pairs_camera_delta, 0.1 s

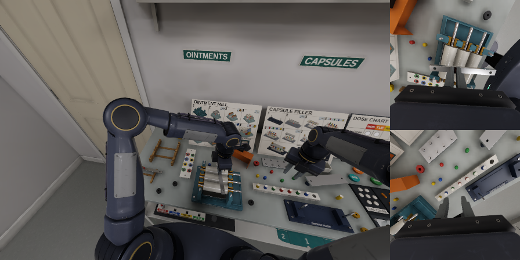R 413 186 576, 0 72 69, 76 45 -47, 30. L 113 177 612, -1 72 69, 2 69 -72, 5. Base. Camera 707, 0 -72 -69

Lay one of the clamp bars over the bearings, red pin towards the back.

R: position x=+0 y=+0 z=+0 | L: position x=+48 y=+7 z=+1 rotation rx=+0.5 ry=+6.8 rz=+5.8 grip=-5 | base forward=+0 left=+0 turn_left=+0.0
